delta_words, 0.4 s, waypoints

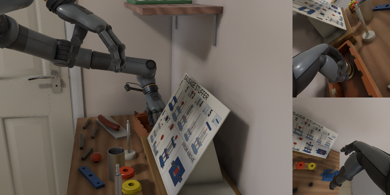R -116 148 710, 0 100 0, 98 0 -21, 96, tips 17 -13 122, 29 106 123, 6 107 125, -18 107 121. L 31 519 1223, 5 100 1, -42 1 91, 41, tips 17 -16 123, 26 -73 124, 6 -75 125, -14 -67 121. Base. Camera 588, 0 31 95, 100 1 0

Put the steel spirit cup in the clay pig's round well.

R right 0 L down 12 tipaway 0 close 15t500487498i499508498m500506498r500500500 B500500500
